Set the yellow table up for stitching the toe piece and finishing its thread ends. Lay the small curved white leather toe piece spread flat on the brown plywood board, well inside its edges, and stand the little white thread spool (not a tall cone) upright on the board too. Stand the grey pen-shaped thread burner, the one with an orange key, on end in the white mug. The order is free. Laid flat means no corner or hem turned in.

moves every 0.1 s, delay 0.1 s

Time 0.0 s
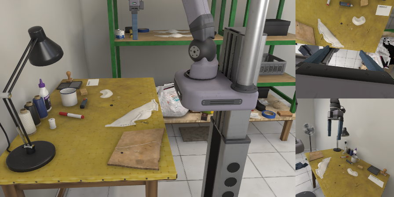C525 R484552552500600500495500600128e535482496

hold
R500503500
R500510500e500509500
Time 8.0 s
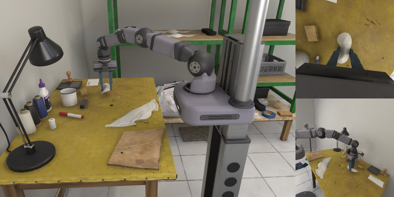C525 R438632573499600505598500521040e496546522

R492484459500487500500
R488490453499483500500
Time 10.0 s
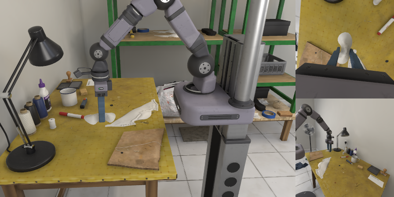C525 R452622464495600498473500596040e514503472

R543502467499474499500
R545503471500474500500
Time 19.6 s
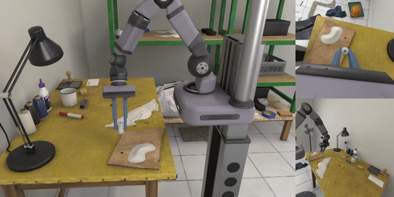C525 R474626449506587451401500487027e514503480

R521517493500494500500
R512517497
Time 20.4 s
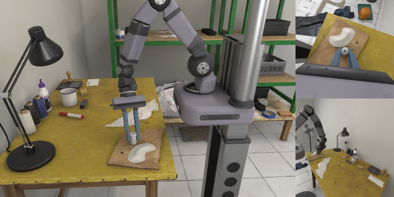C525 R484635445512587452403500476027e510506478

hold
hold
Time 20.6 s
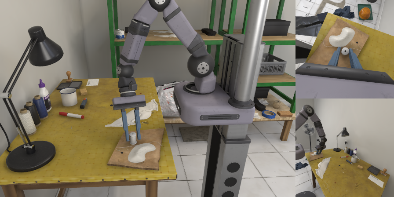C525 R484635445512587452403500476046e510506478

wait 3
R500496501
R499491503
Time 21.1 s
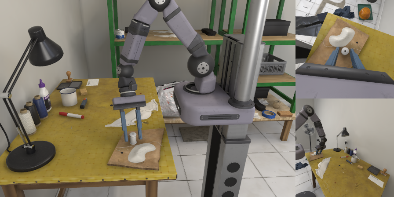C525 R484635445512587452403500476046e510506478

R497482508
R495475512
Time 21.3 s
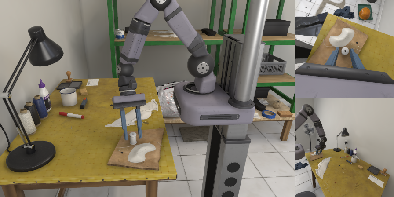C525 R484633446512587452403500476046e511505479

R490472519
R484473526502501501500
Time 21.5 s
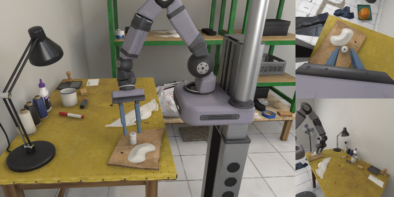C525 R483628448512587452403500476046e516502480

R478480534504502502500
R473489539505502502500
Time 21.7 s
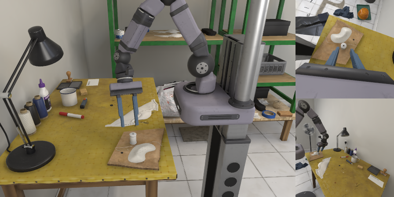C525 R480622454511587453403499477046e519500482

R469497543506503502500
R467502545507504503500
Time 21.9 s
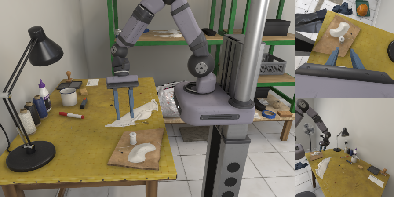C525 R474619463508589456402498478046e519500484

R466504547507504504500
R466505547507503504500
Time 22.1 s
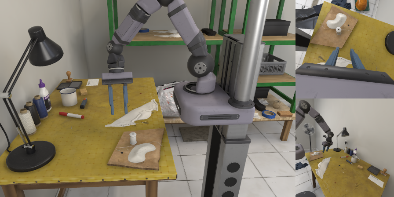C525 R467619473505591460402497481046e517502487

R466505547508503504500
R466504547508504504500
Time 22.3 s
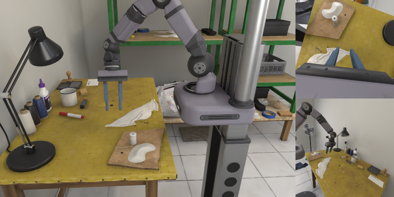C525 R459620483502593464401496483046e513505490

R466503547508504504500
R466504547508504504500
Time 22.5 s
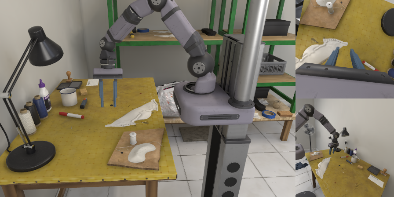C525 R452621494498595470401494486046e510508493

R466504547508504504500
R466504547508504504500
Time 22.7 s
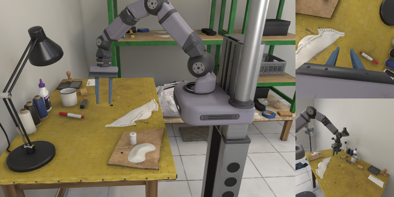C525 R444622504495597475401492488046e506511497

R466503547508504504500
R466503546507504504500
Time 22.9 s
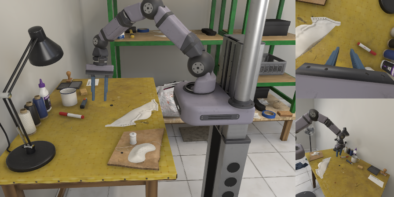C525 R437622515492598481401490491046e503516500

R466504546507503504500
R466504546508503504500
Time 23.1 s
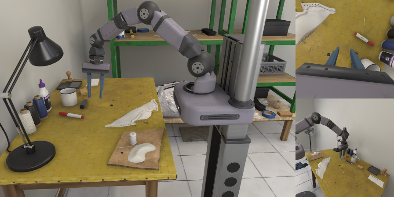C525 R430623525489598486401488493046e499521503

R469506542507503504500
R473510537506503503500
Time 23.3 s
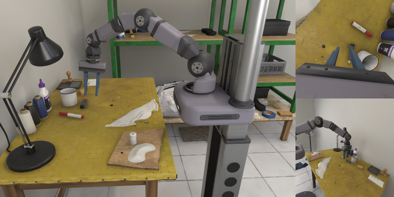C525 R422624535486599492401486495046e495529507

R479514529504502502500
R484515521503501502500
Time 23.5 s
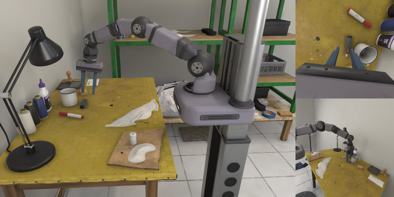C525 R416626544484599497401484496046e492537510

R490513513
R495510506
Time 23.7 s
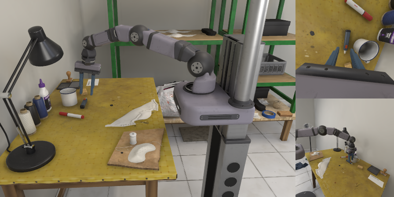C525 R413630549483599499401483497046e489548513

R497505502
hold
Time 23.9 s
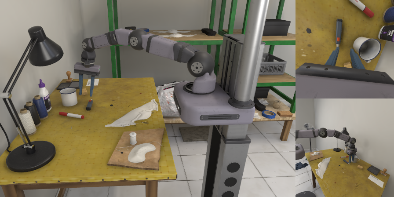C525 R412632550483599499401483497046e489549513

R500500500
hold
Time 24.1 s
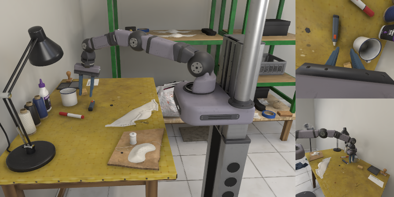C525 R412632550483599499402483497046e489550513

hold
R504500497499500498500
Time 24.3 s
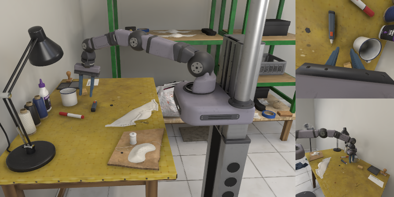C525 R412632550483599499402483497046e489550513

R510500493498499496500
R517501487497498492500
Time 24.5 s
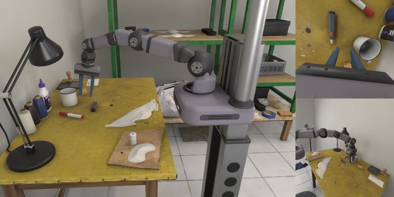C525 R412632550484599499401484497046e489550513

R523501483497498490500
R521505484497498490500
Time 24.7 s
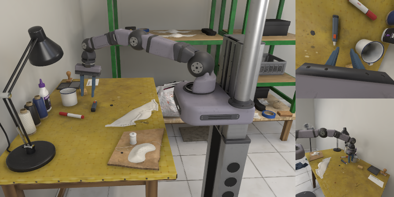C525 R416632547489599497401489496046e489549512

R516509489497498493500
R509515494498499496500
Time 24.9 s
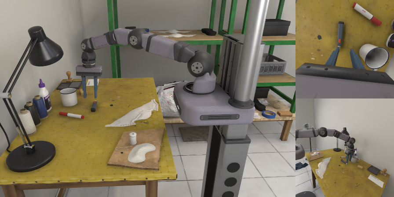C525 R421633544497600494400496494046e489548512

R504517497
R501514499
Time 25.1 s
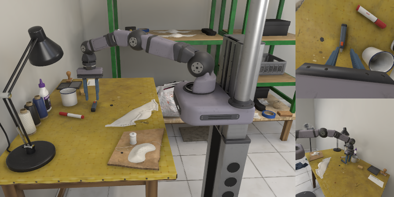C525 R423636542500600493400499493046e488549512

R501515499
R500515499
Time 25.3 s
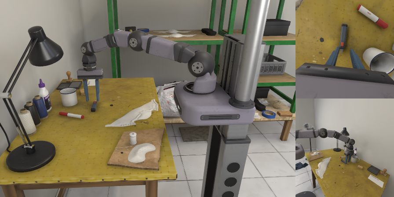C525 R423636542500600493400499493046e488550512

hold
hold
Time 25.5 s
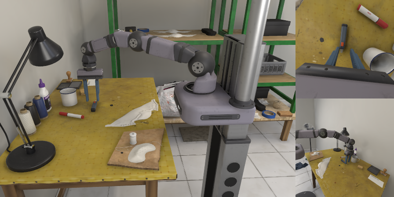C525 R423636542500600493400500494046e488551511

R500508499
R501502499
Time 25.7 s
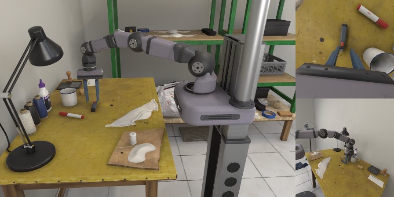C525 R423636542500600493400500494046e488551511

R501498499
R502496498
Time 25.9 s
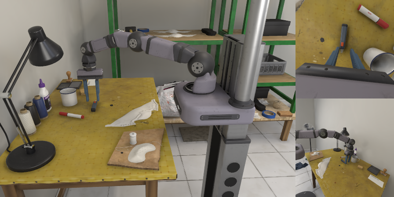C525 R423636542501600493400501493046e488550511

R505496497
R508499496500499500500
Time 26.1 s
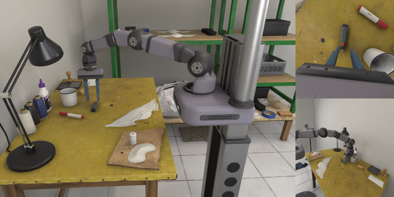C525 R424636542501600493400500493046e489548511

R507500496
hold
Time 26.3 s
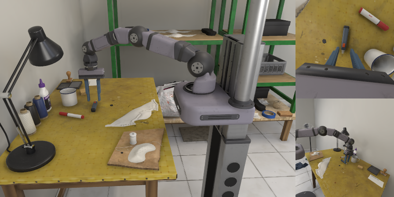C525 R426636541501600493400500493046e490544511

hold
hold
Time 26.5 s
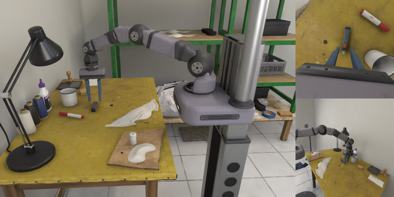C525 R426635540501600493400500493046e490543510

R502505499
R504509498500501500500
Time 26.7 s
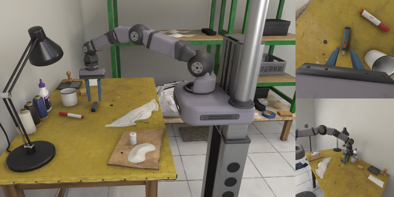C525 R426636540501600493400500493046e490543510

R504510499
R502510500
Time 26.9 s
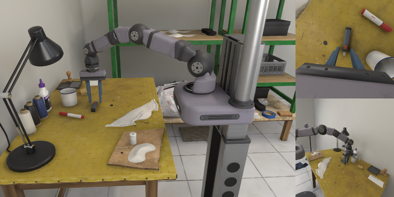C525 R427638540501600493400500493046e490542510

R501507500
hold
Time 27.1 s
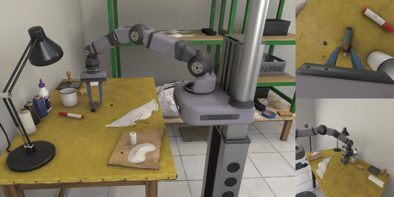C525 R428640540501600493400500493046e490543511

hold
R500500500500500500469
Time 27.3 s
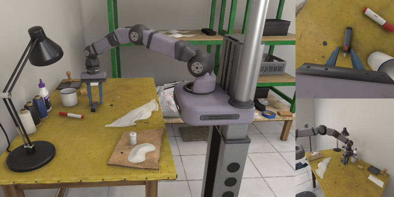C525 R428640540501600493400500493046e490543511

hold
hold
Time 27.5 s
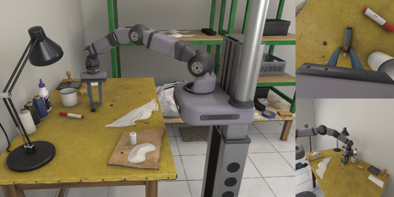C525 R428640540501600493400500493025e490543511

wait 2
R500500500500500500492
hold
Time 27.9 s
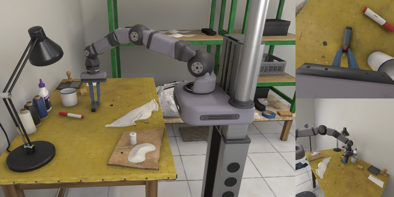C525 R428640540501600492400500493021e490543511

hold
R500495500
R499490500501500501500
R497482500504499502500
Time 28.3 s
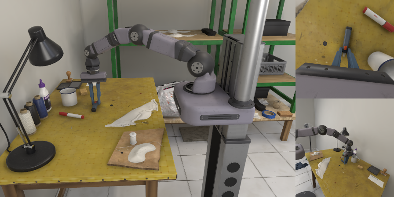C525 R428640540501600493400500493021e490543511

R494476501507498503500
R489471502512496504500
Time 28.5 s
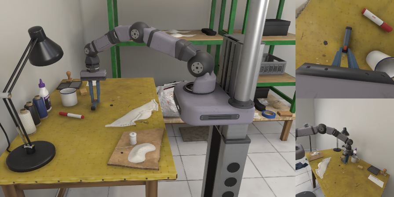C525 R427636540499600495400499493021e491539509

R485469503517495506500
R483468504521494507500
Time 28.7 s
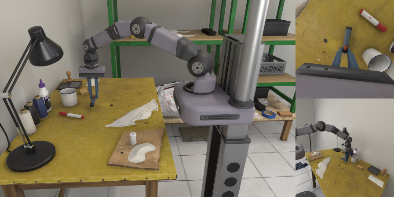C525 R425630540496600504401496490021e492533506

R481468504522493508500
R480468504522493508500
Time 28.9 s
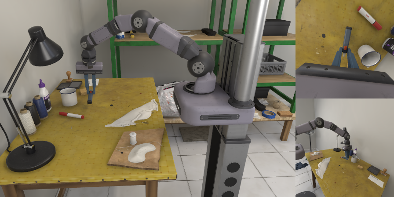C525 R421623541490598519401493485021e494526501

R480469504522493508500
R481471503521493508500
